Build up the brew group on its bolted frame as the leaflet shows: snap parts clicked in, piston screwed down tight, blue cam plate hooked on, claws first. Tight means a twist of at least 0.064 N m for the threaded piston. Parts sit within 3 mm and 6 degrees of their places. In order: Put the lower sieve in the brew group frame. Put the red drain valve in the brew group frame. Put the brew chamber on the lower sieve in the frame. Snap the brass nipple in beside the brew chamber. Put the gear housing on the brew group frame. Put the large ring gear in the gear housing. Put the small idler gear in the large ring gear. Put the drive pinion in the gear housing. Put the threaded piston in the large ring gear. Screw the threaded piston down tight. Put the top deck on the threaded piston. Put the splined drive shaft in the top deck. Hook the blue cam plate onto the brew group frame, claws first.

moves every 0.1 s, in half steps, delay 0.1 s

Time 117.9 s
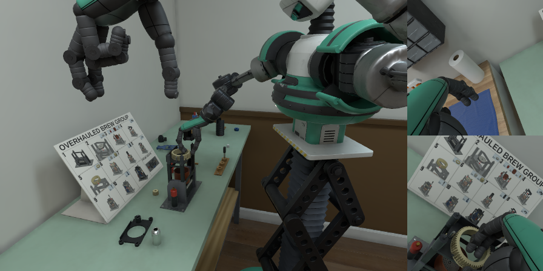C521 R486584454491599496405492530018t515530624i523563625m506563625r490540566l478540559e526542534 L480508323500600500600500491081t515501624i524406626m507405626r490460566l478461559e572508310

R500480500
hold
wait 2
Rt500499501i500502501
Rt500490502i500513503m499494496
Rt500475502i498528502m499482477
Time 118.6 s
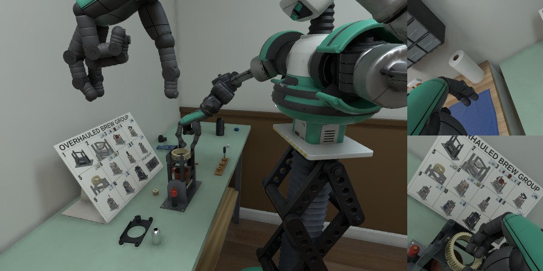C521 R486580454491600497405492530018t515530625i523563625m506563625r490540566l479540560e525541534 L480508323500600500600500491081t515501624i524406626m507405626r490460566l478461559e572508310

Rt500464499i494536498m499482462
Rt500467497i494530496m501489459
Ri494517496m501499474
Rm500500488
Rm500499494
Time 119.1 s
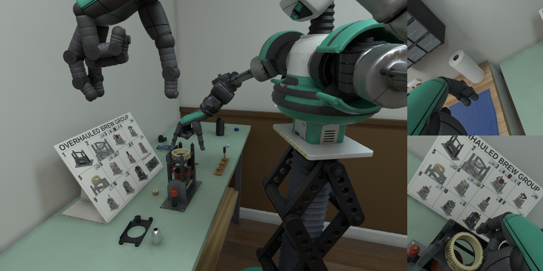C521 R486580454491600497405492530069t515491624i517604624m506544580r490540566l479540560e525541534 L480508323500600500600500491081t515501624i524406626m507405626r490460566l478461559e572508310

Rm500499497
R495492507501500492500t500509501i499495501
R485480518500502477500t500515502i499489502
R481468531499502466500t500515501i500488501e496468518
R482464545497500461500t500512500i500492500
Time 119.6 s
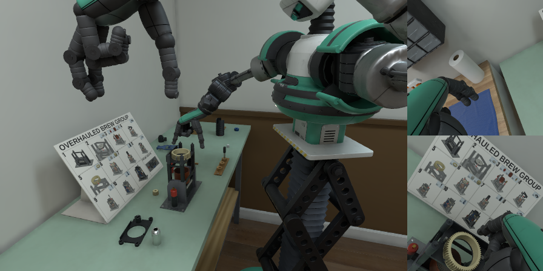C521 R485578456497600497405498530060t515496624i515599626m506544575r490540566l479540560e524539534 L480508323500600500600500491081t515501624i524406626m507405626r490460566l478461559e572508310

R495466564496498463500t500510499
R508472585496496469500t500512500i500493499
R524480602495496479500t500513500i500491499
R535488605494496487500t500511500i500490499
R544496606496496494500t500509500i500489500
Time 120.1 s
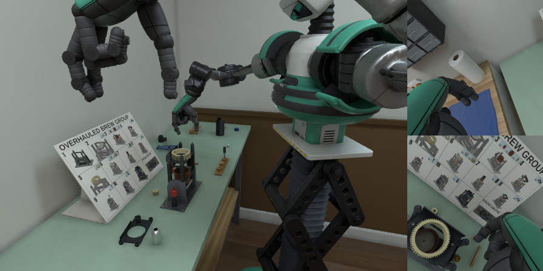C521 R486571473525597494407526528035t515515624i515585625m506544575r490540566l479540560e532530547 L480508323500600500600500491081t515501624i524406626m507405626r490460566l478461559e572508310

R546498605496496499500t500508500i500488500
R546500605496496499500t500507500i500488500
R544498606494496498500t500502500i500495500
R544498606494496500500t500502500i500496500
R544498606496496501500t500503499i500496499e629404507
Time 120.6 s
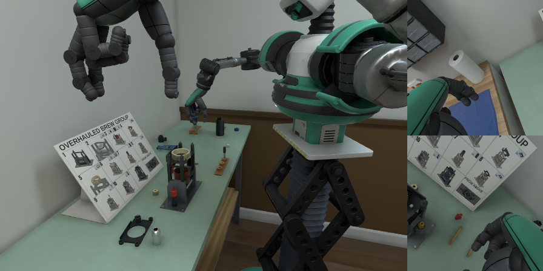C521 R496571497528596492407529524016t515526624i515570625m506544574r490540566l479540560e561512564 L480508324500600500600500491081t515501624i524406626m507405626r490460566l478461559e572508310

R545500607496496499500t502518495i502482495m500500498r500500498l500500498e620418491
R544500606494496498500t500501500i500499500m501500500r500501500l500499500e610434481
R545506607494496500500t501513496i501488497m500500498r500500499l500500499
R547516603494494504500t499491503i499508503m500500501r500500501l500500501
R548534599495494507500
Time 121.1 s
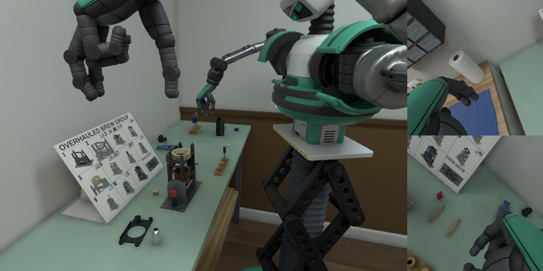C521 R508571526529595488406531518003t515534623i516561624m507544574r490540565l479539559e591492562 L480508323500600500600500491081t515501624i524406626m507405626r490460566l478461559e572508310

R549548591494494511500i499508502
R548562582494496513500t500496500
R546574575493496514500
R544582568494496517500
R543584566494494517500e527546503
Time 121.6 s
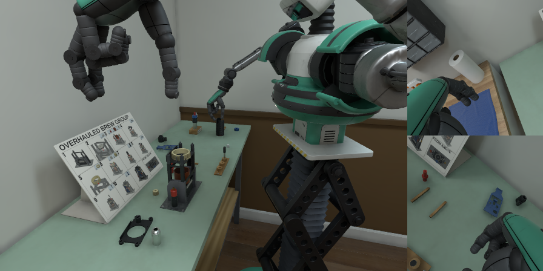C521 R519584548521596483403523512012t515528624i515566625m506544574r490540566l478539559e604487557 L480508323500600500600500491081t515501624i524406626m507405626r490460566l478461559e572508310

R545584566494494517500e540570501
R545584564494494517500e548592496
R545586564494496517500
R543586559494496517500
R537586551495494515500
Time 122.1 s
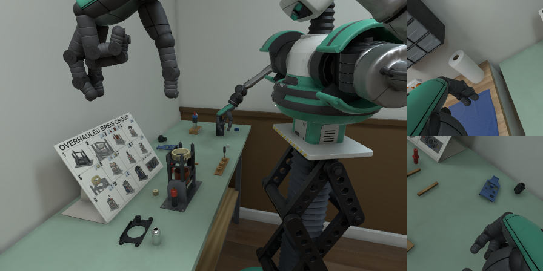C521 R529605564507597477401509507012t515528624i515566625m506544574r490540566l478539559e613505556 L480508324500600500600500491081t515501624i524406626m507405626r490460566l478461559e572508310

R530586540495494513500
R519568526
R508536513
R501508504502500501500
hold
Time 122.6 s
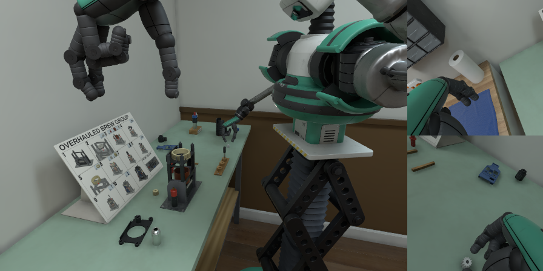C521 R535623573499596473400500504012t515528624i515566625m506544574r490540566l478539559e616527552 L480508324500600500600500491081t515501624i524406626m507405626r490460566l478461559e572508310

hold
hold
hold
R496510499
R492522497
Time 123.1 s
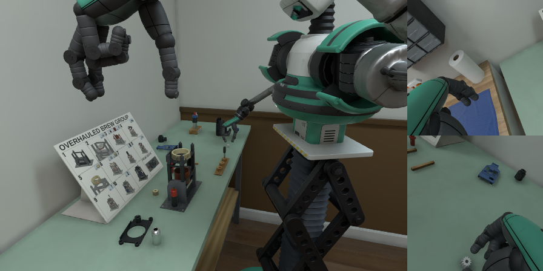C521 R535623573499597474400500504012t515528624i515566625m506544574r490540566l478539559e616527552 L480508324500600500600500491081t515501624i524406626m507405626r490460566l478461559e572508310

R492528497
R496526499
hold
R500506500
hold
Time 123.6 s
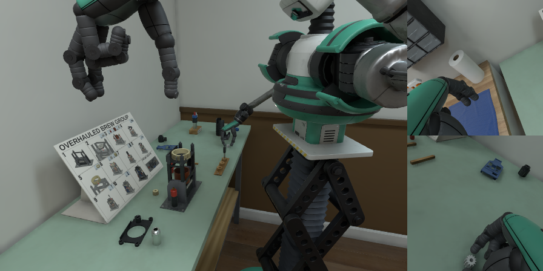C521 R534629573499596474400500504012t515528624i515566625m506544574r490540566l478539559e614531552 L480508324500600500600500491081t515501624i524406626m507405626r490460566l478461559e572508310

Rt500504500i500496500
hold
Ri500496500
Rt500503500i500496500
Rt500503500i500496500
Ri501496500
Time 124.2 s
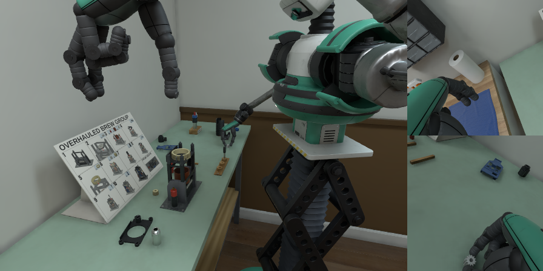C521 R534629573499597474400500504005t515532624i515561625m506544574r490540566l478539559e613531552 L480508324500600500600500491081t515501624i524406626m507405626r490460566l478461559e572508310

Rt500503500i501495500
Rt500499500i500499500
Rt500504499i500496498m500500499r500500499l500500499
Rt500505498i500495498m500500497r500500497l500500497
Rt501507498
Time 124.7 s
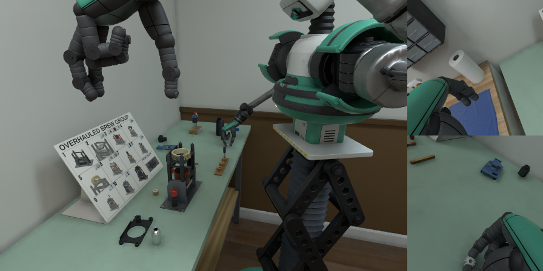C521 R534629573499597474400500504003t515533624i516558625m506544574r490540566l478539559e613531552 L480508323500600500600500491081t515501624i524406626m507405626r490460566l478461559e572508310

Rm500500497r500500497
Rt501505499i501495499m500500497r500500497l501501498
Rm500500497l501501498
Rm500500497r500501498l501501498
R499494497
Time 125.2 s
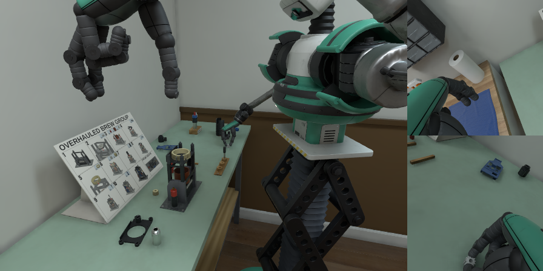C521 R534629573499597474400500504002t515534624i516558626m506544569r490540561l479540555e613531552 L480508323500600500600500491081t515501624i524406626m507405626r490460566l478461559e572508310

R491472490
R477446479m500500498r499501498l500500499
R459430465501502498500
R443426451501504498500
R432426438501504498500
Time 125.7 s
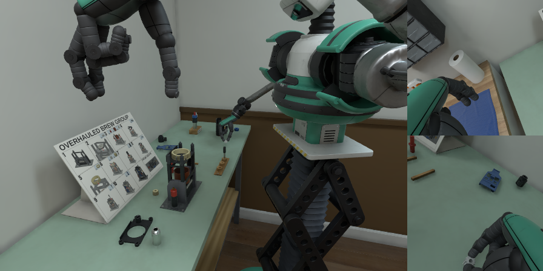C521 R528618568499597474400501505002t515534624i516558626m506544566r490541559l479541554e614523554 L480508324500600500600500491081t515501624i524406626m507405626r490460566l478461559e572508310

R427426435
R427428435501502498500
R427426435
R428428433499504497500
R428428433
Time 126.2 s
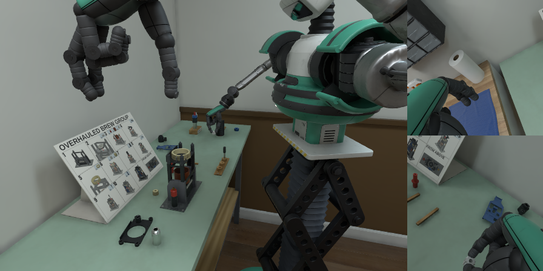C521 R511599552500597476400502507002t515534624i516558626m507544566r490541559l479541553e602502561 L480508324500600500600500491081t515501624i524406626m507405626r490460566l478461559e572508310

R428428433499504497500
R427426435
R427426435500504500500
R428428433500504500500
R430434427501506498500
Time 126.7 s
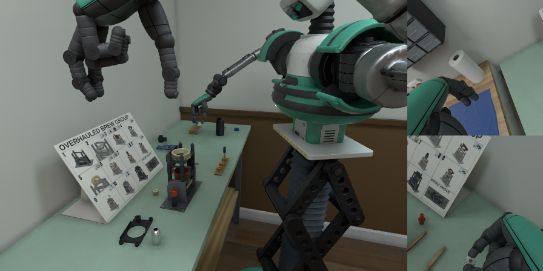C521 R493581535501597476401503510002t515534624i516558626m507544566r490541559l479541553e590494563 L480508323500600500600500491081t515501624i524406626m507405626r490460566l478461559e572508310

R433444419
R442466406500506500500
R455486393497506501500
R471500384499508504500t502505499
R484502382499508504500
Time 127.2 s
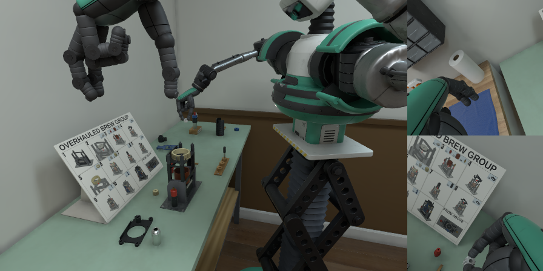C521 R480572514501597475401504514002t515534624i516558626m507544566r490541559l479541553e575504565 L480508324500600500600500491081t515501624i524406626m507405626r490460566l478461559e572508310

R491504378499508504500
R496504378499508504500
R496506378499508504500
R496506378499508504500
R496506378499508504500
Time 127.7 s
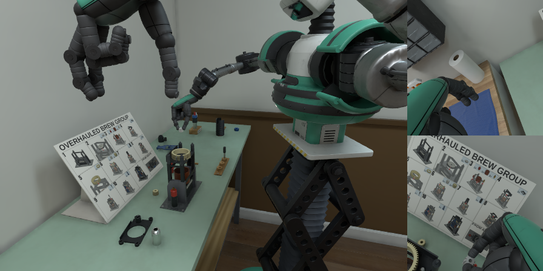C521 R477573481495597474402501522002t516534624i516558626m507544566r490541559l479541553e553518561 L480508324500600500600500491081t515501624i524406626m507405626r490460566l478461559e572508310

R495506380499508504500e397564426
R496508384499508504500e404554418
R497512393501508504500
R499528417
R498542444499504502500
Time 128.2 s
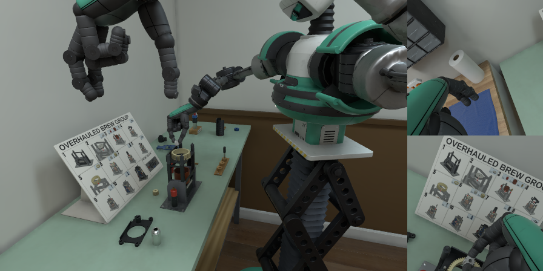C521 R476575453490596474404498529002t516534624i516558626m507544566r490541559l479541553e529534543 L480508323500600500600500491081t515501624i524406626m507405626r490460566l478461559e571508310

R500534475
hold
R502500501
hold
hold
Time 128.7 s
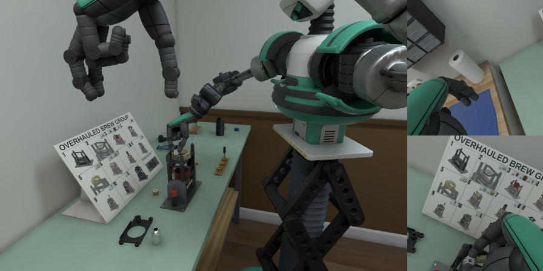C521 R476581448489596474405498530002t516534624i516558626m507544566r490541559l479541553e526539536 L480508324500600500600500491081t515501624i524406626m507405626r490460566l478461559e572508310

R498500499502500501500
R498502499504500501500
R500506500
R502508501
R501512503
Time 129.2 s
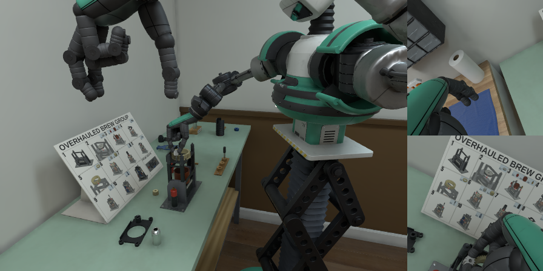C521 R476582447489596476405497530002t516534624i516558626m507544566r490541559l479541553e525540535 L480508323500600500600500491081t515501624i524406626m507405626r490460566l478461559e572508310

R499516502
R500522500
R500526500
R500518500
hold
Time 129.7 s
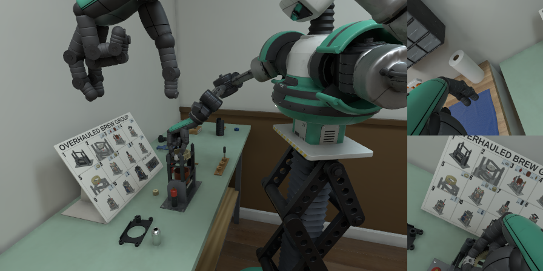C521 R476587448489596476405497530002t516534624i516558626m507544566r490541559l479541553e526541535 L480508323500600500600500491081t515501624i524406626m507405626r490460566l478461559e572508310

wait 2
Rt500503499i500497499
Rt499500500i500499500
Rt500499500i500501500
Rt500498500i500502500
Rt501498500i500503500
Rt501497500i500503500
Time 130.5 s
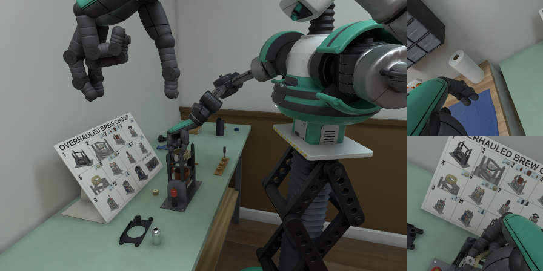C521 R476587448489596475405497530004t516532624i516559626m507544566r490541559l479541553e526542535 L480508323500600500600500491081t515501624i524406626m507405626r490460566l478461559e572508310

Rt500497500i499505500m500500502r500500501l500500501
hold
hold
Rt500498500r500500501
Rt500498500
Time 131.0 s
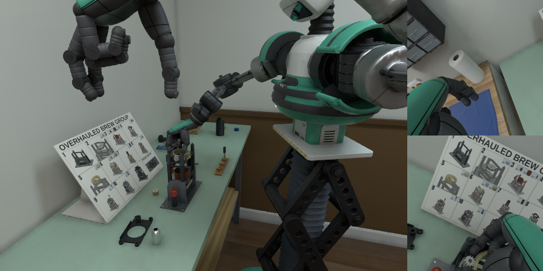C521 R476587448489596475405497530009t516530624i515564626m507544568r490541560l478541554e527542535 L480508323500600500600500491081t515501624i524406626m507405626r490460566l478461559e572508310

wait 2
R497466501502494501500t500495501i500503500m500500501r500499501l500500501
R492438504503486499500t500491501i500505500m500499503r500500502l500500502e492466512
R481438506503476499500t500491501m500499504r500500502e497458522
R476464509503466499500t500498500r500500502l500500502
R472482514504462499500m500500502r500500502
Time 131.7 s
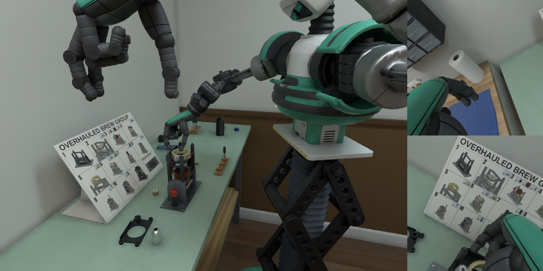C521 R474578448491597476402497521018t515522625i515568626m507543571r490541562l478541556e526537537 L480508323500600500600500491081t515501624i524406626m507405626r490460566l478461559e572508310

R472490514504460499500t500503500m500500502r500500502
R470492513504460499500r500500502l501500501
R471496511504460499500r500500502
R471496509504460501500
R471498511504462501500r500499501l500499501
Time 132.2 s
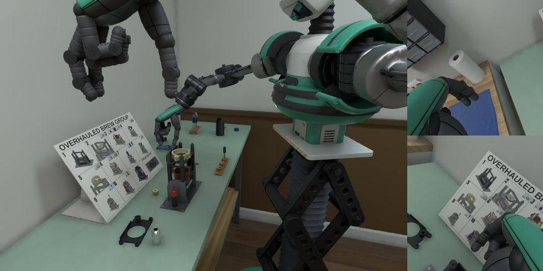C521 R467575451500598479401497487017t516524625i515570626m507543574r490541565l478541558e528531543 L480508324500600500600500491081t515501624i524406626m507405626r490460566l478461559e572508310

R473502512504462501500
R475508510504460501500
R480514508503460503500
R483520507503460503500l501499501e494492498
R485526507503460503500
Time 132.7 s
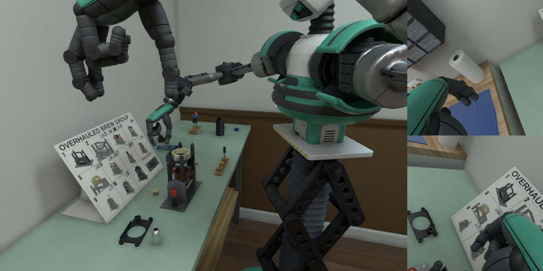C521 R461577453505599484411497454017t516524625i515570626m507543574r490540566l478540559e528529543 L480508323500600500600500491081t515501624i524406626m507405626r490460566l478461559e572508310

R483528507503460503500
R486532504502462505500
R489536502502462505500
R490540505502460505500
R492542504502460505500
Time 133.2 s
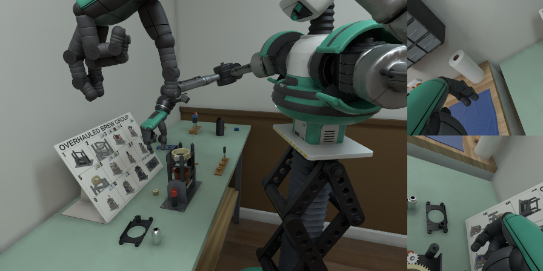C521 R458583455507599488429497429017t515524625i515570626m507543574r490540566l479539560e526530541 L480508323500600500600500491081t515501624i524406626m507405626r490460566l478461559e572508310

R494544504502460505500
R495546502502460505500
R493546502502460505500
R493548502504460506500
R493548502504462508500
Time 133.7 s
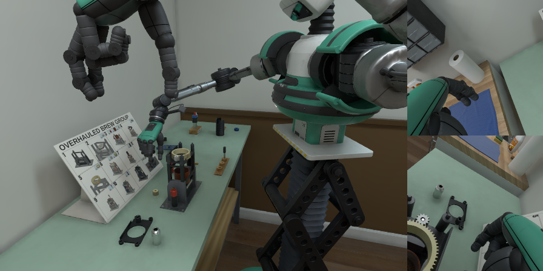C521 R456596456507600493461496408017t515524625i515570626m507543574r490540566l479539560e523535535 L480508324500600500600500491081t515501624i524406626m507405626r490460566l478461559e572508310

R495548502502462505500
R495548502502460505500
R495548502502460505500
R495550502502460505500e479512450
R494554504502462505500
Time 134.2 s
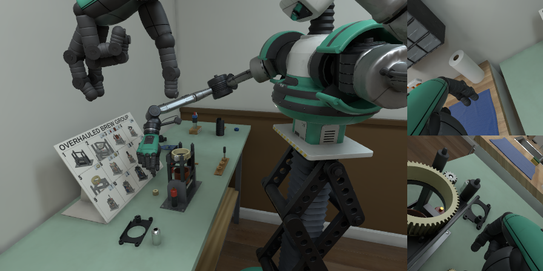C521 R454608456504600497494498400017t515524625i515570626m507543574r490540566l479539560e519541524 L480508323500600500600500491081t515501624i524406626m507405626r490460566l478461559e572508310

R493562502502464505500
R496566501502470505500
R498544499503482503500
R499518502
hold
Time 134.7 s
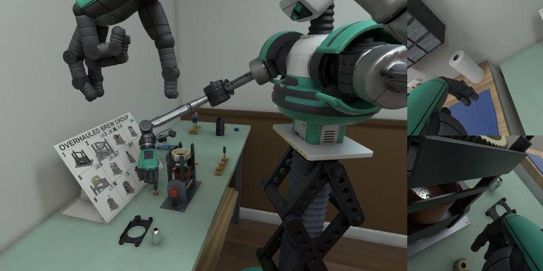C521 R453622457501600500522499402017t515524625i515570626m507543574r490540566l479539560e515545510 L480508323500600500600500491081t515501624i524406626m507405626r490460566l478461559e572508310

hold
hold
R497510501
R497522503
R497530501
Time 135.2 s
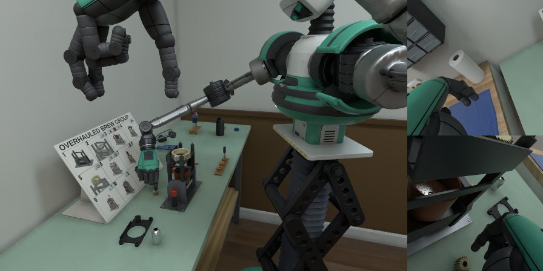C521 R452623457500600500522500402017t515524625i515570626m507543574r490540566l479539560e515546509 L480508324500600500600500491081t515501624i524406626m507405626r490460566l478461559e572508310

R499526502
R500516500
hold
hold
Rt500504500i500496500
